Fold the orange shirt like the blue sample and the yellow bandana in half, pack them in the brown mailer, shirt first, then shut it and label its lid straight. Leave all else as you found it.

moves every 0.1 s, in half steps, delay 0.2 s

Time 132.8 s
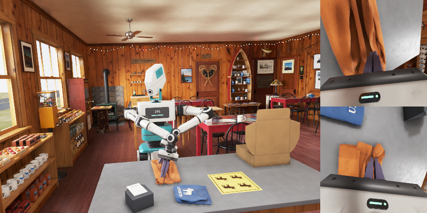C508 R497664580471594483405469492005e462580639 L492663637452587488413451492002e591572660

R502504499501500497500 L500504500
R503506497500498494500 L501508502501500502500
hold
hold
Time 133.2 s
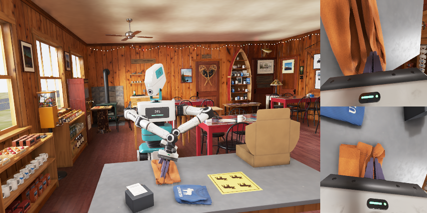C508 R497665580473595484405471492005e462581639 L492663637451587488413450492002e591572660

R500500500
hold
R500502500500500500527 L499500498500500500526
hold
R500500500 L500500500
hold
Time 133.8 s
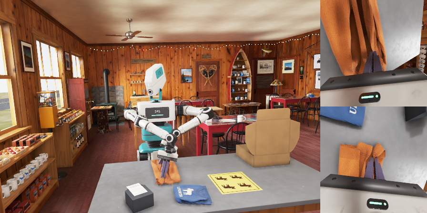C508 R497665580474595483404472491005e460580638 L492664637451586488414450492002e591573660

hold
hold
hold
hold
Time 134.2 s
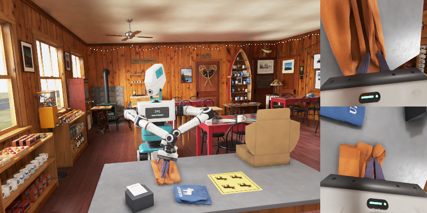C508 R497665580474595483404472491006e460580638 L492664637451586488414450492028e591573660

hold
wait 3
R507500497502500495500 L509498501500500496500
R516500496502498489500 L520496503502498489500
R526498495503498484500 L532490505503498484500
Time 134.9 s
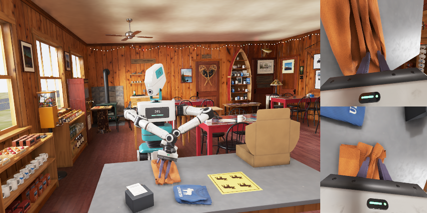C508 R497665580474595483404472491032e460580638 L492664637451586488414450492028e591573660

R531492492503498480500 L540480508505500479500
R531476497503498475500 L540464508506500476500
R522456500503496473500 L533450507505500479500
R505444502502492478500 L532446501502504482500
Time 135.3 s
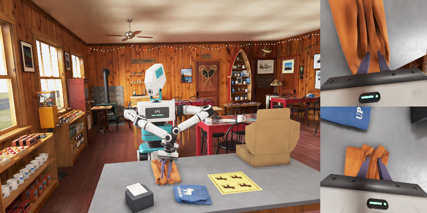C508 R502664578485598485402484490032e458580637 L499661638461592490409460491028e591567661

R490442508502488482500 L538450494501510487500e508456516
R475446507501482487500 L545458483497516493500
R464452507500476489500 L546464476493522494500
R460458507499474492500 L548466473492524497500
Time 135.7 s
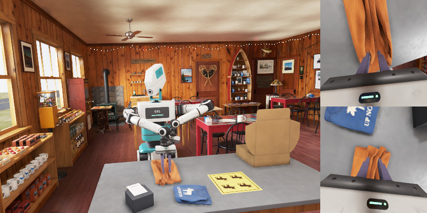C508 R504653579503599486401501484032e443571632 L507650638474596492404473493028e592557663

R458458507499474492500 L550466473493524498500
R459456509501472491500 L552468474492524497500
R462460508501472491500 L550468473492524497500
R471470507498472494500 L550468473492524497500
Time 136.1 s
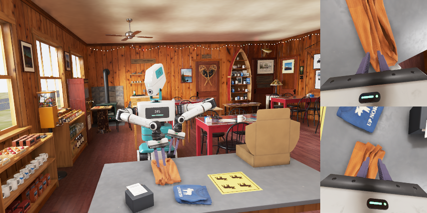C508 R495643581513598486407507465032e425565632 L518642633475596492404476511028e599555670

R481484507497470497500 L550468473492524497500
R489492506495470498500 L545470472490526497500
R493496505495470498500 L537474469490528497500
R493496505493470498500 L520484469491530499500
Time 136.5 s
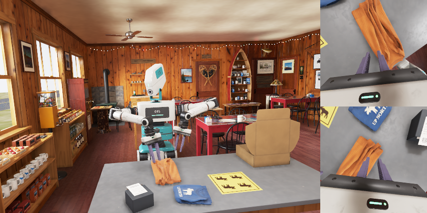C508 R489636582521597488417511445032e414563633 L529635627475596490407479530028e605555676

R494496507492468497500 L502494467491532499500
R493496505494470496500 L494500468489532498500
R493496505495470498500 L491500469489530500500
R493496505493470498500 L491500469489530500500e488502485
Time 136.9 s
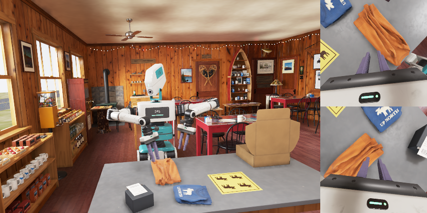C508 R487635584525596488433509426032e409564634 L534631620474596489416483552028e606556677

R494496507493470498500 L492502469489530500500
R494496507493470498500e485498506 L492500469489530500500
R494496507495470498500 L492500469489532500500
R494496507495468498500 L492500469489532500500
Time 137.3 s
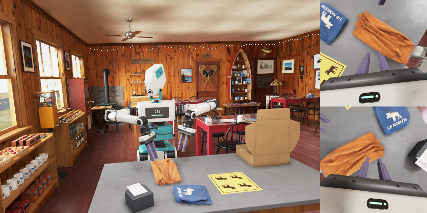C508 R486634585530595490452506412032e405565635 L532631613471595488431488571028e604557674

R493496505492468497500 L491500469489530500500
R493496505492470497500 L491500469489530500500
R494496507495470498500 L492500469487530501500
R492496507495470498500 L492500469487530501500
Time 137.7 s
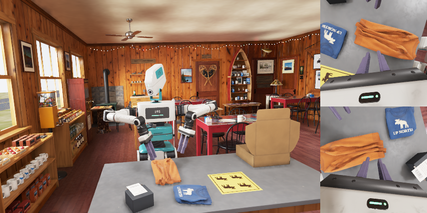C508 R485633586534594492475501403032e402566636 L530631606468594488450495587028e601560670

R494494507493470498500 L492500469489530500500
R494496507493472498500 L492498473491528499500
R496498506495476498500 L493500477491524499500
R496498506497482499500 L495500482494518500500
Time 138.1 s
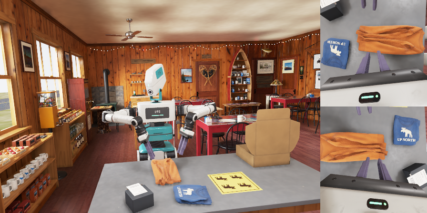C508 R483632588537593496498497400032e399568637 L528631599465593488472502596028e598563666

R497498503497488499500 L498500488496512500500
L498500494
L499500498
hold
